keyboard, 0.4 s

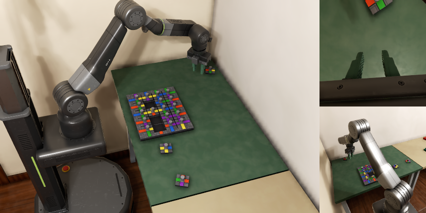R 202 1004 1338, 7 99 11, 83 0 -56, 34. Base. Camera 1079, 0 69 73, 100 0 0

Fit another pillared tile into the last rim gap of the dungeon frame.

> d59 f4 w64 q1
